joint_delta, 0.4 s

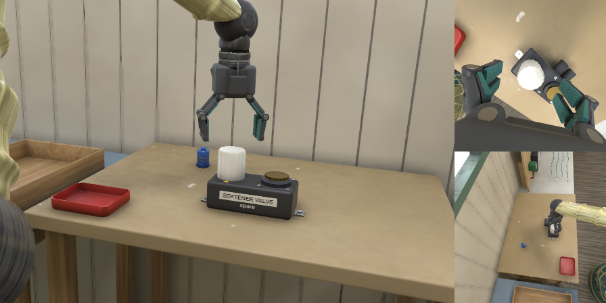R joints 143 -12 -45 102 38 -62 115, 674 -483 151, 1 -1 -100, 18 -98 1, 101. Torso joints 488. Base. Camera -311 -457 386, 96 -2 -26, -1 -100 4

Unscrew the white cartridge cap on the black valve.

R484510511514513533489472 B500500500
